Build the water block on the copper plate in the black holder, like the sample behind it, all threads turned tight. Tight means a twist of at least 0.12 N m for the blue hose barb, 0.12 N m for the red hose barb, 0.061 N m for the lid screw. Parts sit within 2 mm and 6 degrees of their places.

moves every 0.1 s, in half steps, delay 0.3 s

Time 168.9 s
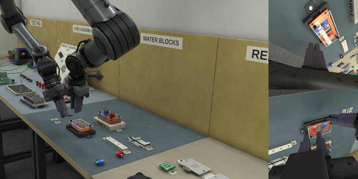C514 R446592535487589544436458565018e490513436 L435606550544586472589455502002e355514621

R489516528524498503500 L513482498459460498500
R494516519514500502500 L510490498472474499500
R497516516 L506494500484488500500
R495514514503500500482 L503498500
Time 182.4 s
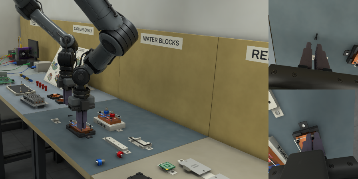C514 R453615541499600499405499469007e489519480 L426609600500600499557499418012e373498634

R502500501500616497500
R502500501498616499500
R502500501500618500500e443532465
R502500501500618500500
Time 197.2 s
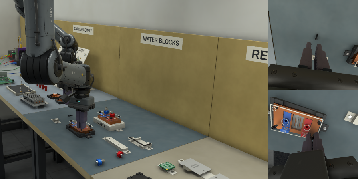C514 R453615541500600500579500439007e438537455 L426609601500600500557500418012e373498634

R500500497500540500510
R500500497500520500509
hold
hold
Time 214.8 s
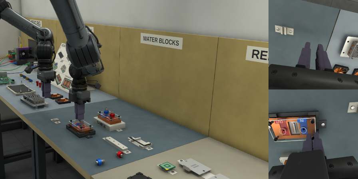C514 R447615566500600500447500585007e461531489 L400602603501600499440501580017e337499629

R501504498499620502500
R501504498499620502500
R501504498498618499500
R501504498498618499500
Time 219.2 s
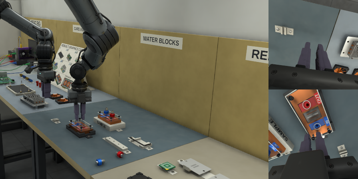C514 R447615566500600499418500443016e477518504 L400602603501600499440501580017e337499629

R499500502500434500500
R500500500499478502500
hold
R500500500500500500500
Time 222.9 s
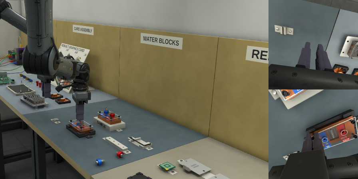C514 R447615566500600500531500405007e432536482 L400602603501600499440501580017e337499629

R502498504500490497500
R500498506501450498500
R500500503500406500500
R501500498500386500500
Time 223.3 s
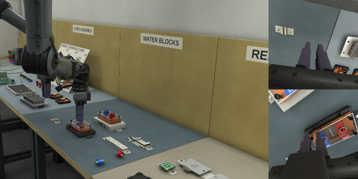C514 R447616566500600500531500405016e432536482 L400602603501600499440501580017e337499629

R502500501502382501500
R499500502500384503500
R500500500500384503500
R500498500502384501500
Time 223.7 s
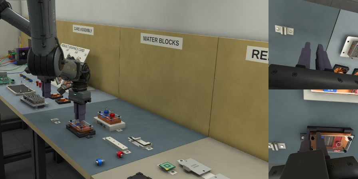C514 R447616566500600500590500455016e438537479 L400602603501600499440501580017e337499629

R500500500500384500500
R500500500500384500500
R499500502502384501500
R500500500500384503500
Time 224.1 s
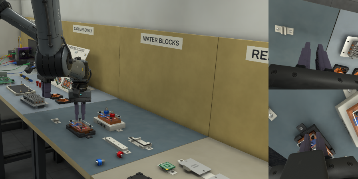C514 R447615566500600499591500541016e445537480 L400602603501600499440501580017e337499629

R500500500499384502500
R499498502500386500500
R499498502502386501500
R500500500500384503500e544480531
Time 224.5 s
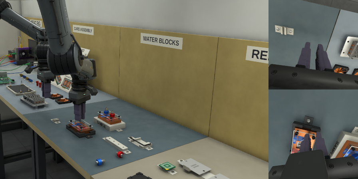C514 R447615566500600500526500597016e453535484 L400602603501600499440501580017e337499629

R501500498499384502500
R500500500500384500500
R500500500500384500500
R500500500499386502500
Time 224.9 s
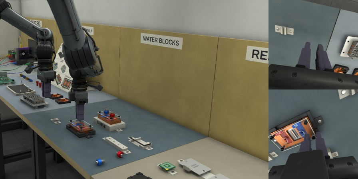C514 R447615566500600500441500581016e463530491 L400602603501600499440501580017e337499629

R500500500499386502500e535470533
R499498502502384501500
R500498500502384501500
R502498501499384502500
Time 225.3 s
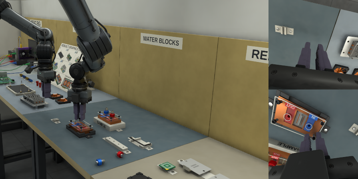C514 R447615566500600499400500506016e473523499 L400602603501600499440501580017e337499629

R499500502499384502484
R499500502502384501500e517468529
R500500500502392501500
R500500500500432500500
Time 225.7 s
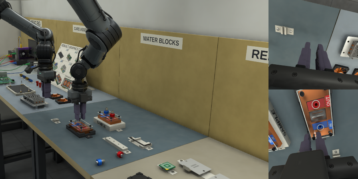C514 R447615566500600499432500427016e479515506 L400602603501600499440501580017e337499629

R500500500
hold
hold
hold
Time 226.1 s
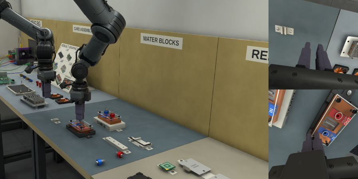C514 R447615566500600500478500403007e481511510 L401602603501600499440501580017e337499629

hold
R497500500500548500500
R497500500500598500500
R500500500500616500500
R500500500500618500500e476538463
R502500501500618500500
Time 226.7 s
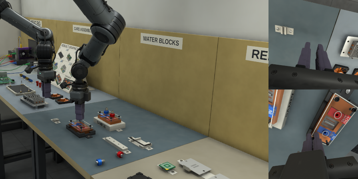C514 R447615566500600500454500411007e480514507 L401602603501600499440501580017e337499629

R499500502500618500500
R500500503500616500500
R502500501500616500500e462536464
R502500501500616500500
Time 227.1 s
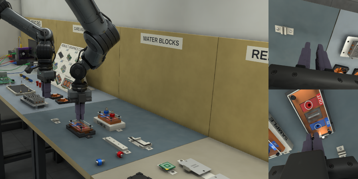C514 R447615566500600499402500480007e474522500 L400602603501600499440501580017e337499629

R502500501501618498500
R502500501500618497500
R504500501498616499500
R503500500500616500500
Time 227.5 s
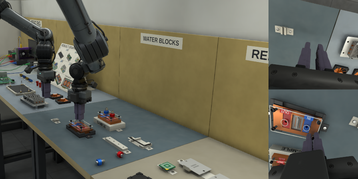C514 R446615566499600500422500563007e466529492 L400602603500600499440501580017e337499629

R503500500500616500500
R504500498498616499500
R504500498498616499500
R504500498498616499500
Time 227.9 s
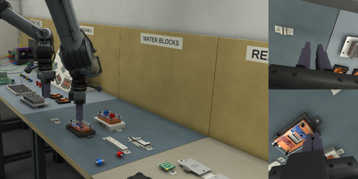C514 R446615566500600500501500600007e455534485 L400602603500600499440501580017e337499629

R503500497498616499500
R503500497498616499500
R503500497498616499500
R501500496498616499500
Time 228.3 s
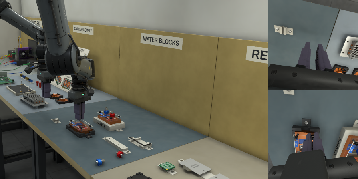C514 R446615567499600500578500563007e446536481 L400602603500600499440501580017e337499629

R501500496498616499500
R501500496498616499500
R501500496498614499500
R501500496498600499500
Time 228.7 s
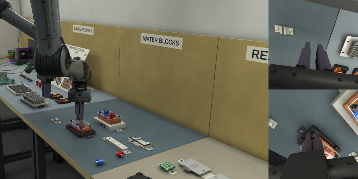C514 R447615567499600500598501479007e439537479 L400602603501600499440501580017e337499629

R498500496498582499500
R500500497498560499500
R500500497498540499510
R500500497500518500500
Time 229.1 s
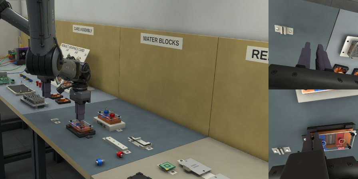C514 R447615567499600500553500415007e434536481 L400602603501600499440501580017e337499629

R500500497500504500500
hold
R500498503498490499500
R500498506500448500500
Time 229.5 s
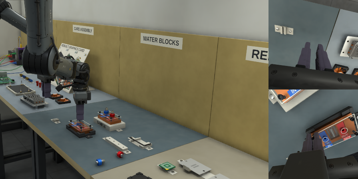C514 R447616566499600500528500404011e432536482 L400602603501600499440501580017e337499629

R500500503500406500500
R500500500502386501500
R500498500502382501500
R500498500502384501500
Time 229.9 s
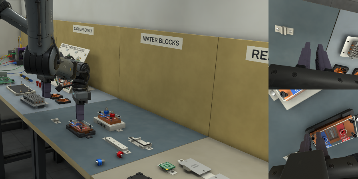C514 R447615566499600499552500415017e435537481 L400602603501600499440501580017e337499629

R500500500502386501500
R499500502502384501500
R500500500500384500500
R500500500500384500500
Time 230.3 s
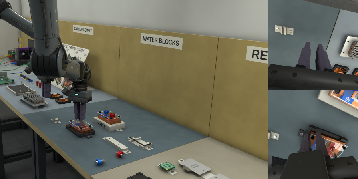C514 R447615566500600500599500487017e441537479 L400602603501600499440501580017e337499629

R500500500499384502500
R500500500499384502500
R499500502500384503500
R500500500502386501500
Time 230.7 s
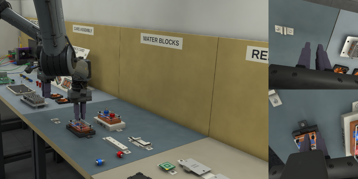C514 R447615566500600500573500569017e449536482 L400602603501600499440501580017e337499629

R500500500502386501500e543482527
R500500500499384502500
R499500502499384502500
R502498501500384500500
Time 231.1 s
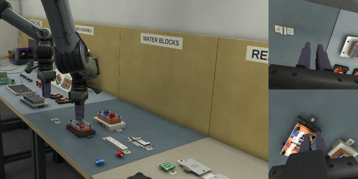C514 R447615566500600500493500600017e459533487 L400602603501600499440501580017e337499629

R501498498500384500500e544472531
R498500499499384502500
R497500500500384503500
R500498503502386501500
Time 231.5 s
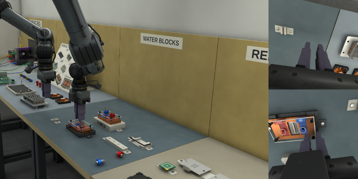C514 R447615566501600500418501557017e469526495 L400602603501600499440501580017e337499629

R503500500500386500500e529470531
R499500502499384502500
R497500500500384503483
R500498500502384501500
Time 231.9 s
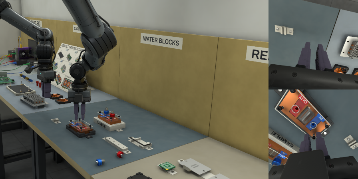C514 R447615566500600500404500474017e477519502 L401602603501600499440501580017e337499629

R500498500500392500500
R500500500500432500500
hold
R500500500
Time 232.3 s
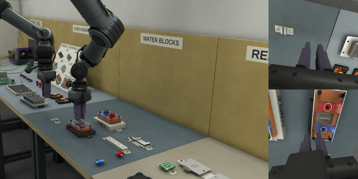C514 R447615566500600500459500409016e481511509 L401602603501600499440501580017e337499629

hold
R500500500500500500500
hold
hold
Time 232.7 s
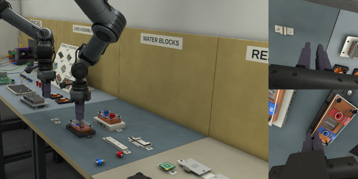C514 R447615566500600500478500403007e482511510 L400602603501600499440501580017e337499629

R500500500500550500500e489520482
R500500500500600500500
R500500500500616500500
R500500500500616500500
R500500500500616500500e472536468
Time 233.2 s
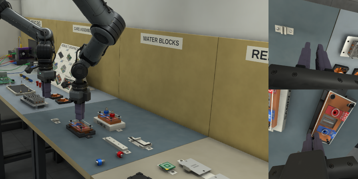C514 R447615566500600500444500417007e480514507 L400602603501600499440501580017e337499629

R499500502500616500500
R502500501500618500500
R502500501500618500500
R502500501500616500500e455534466
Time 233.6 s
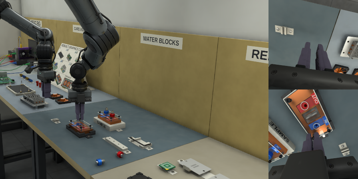C514 R447615566500600500400500491007e475522500 L400602603501600499440501580017e337499629

R502500501498616499500
R502500501498618499500
R502500501500618500500
R503500500500616500500
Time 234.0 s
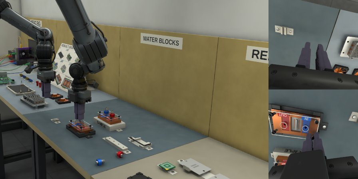C514 R446615566500600500430500571007e466529492 L400602603500600499440501580017e337499629

R503500500498616499500
R504500498498616499500
R504502498498616499500
R504502498498616499500
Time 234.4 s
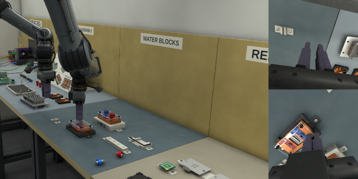C514 R446615566499600500512500599007e455534485 L400602603500600499440501580017e337499629

R503502497498616499500
R503502497498616499500
R503502497498616499500
R501502496498616499500
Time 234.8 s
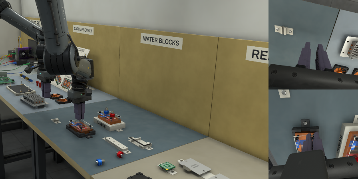C514 R447615567500600500584500554007e446536481 L400602603500600499440501580017e337499629

R500502497500616500500
R500502497500616500500
R501502498498614499500
R501502498498600499500
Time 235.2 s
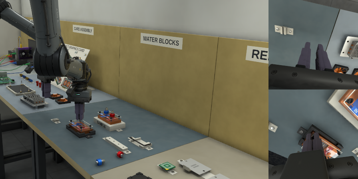C514 R447615566500600500595500468006e439537479 L400602603501600499440501580017e337499629

R501502498500582500500
R501502498500560500500
R501502498498540499510
R500502497498520499500
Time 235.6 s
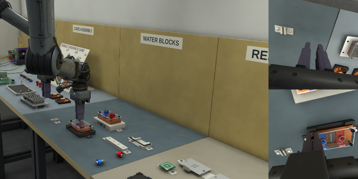C514 R447615566499600500547500412006e434536481 L400602603501600499440501580017e337499629

hold
hold
R499498504501490498500
R499498504503450500500
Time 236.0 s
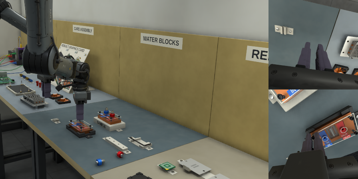C514 R447615566499600499528499404016e432536482 L401602603501600499440501580017e337499629

R502500501502406501500
R503500500500386500500
R502498501500384500500
R499498502502384501500
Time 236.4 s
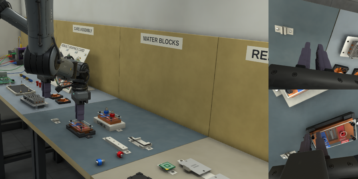C514 R447615566500600500561500421016e435536480 L400602603501600499440501580017e337499629

R500500500500384503500
R500500500499384502500
R500500500500384500500
R500500500502384501500
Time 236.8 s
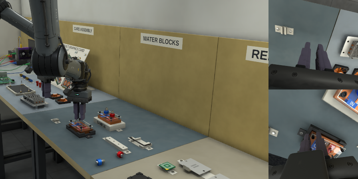C514 R447615566500600500600500498016e441537479 L400602603501600499440501580017e337499629

R500500500500384503500
R500500500499384502500
R499500502500384500500
R500500500502384501500
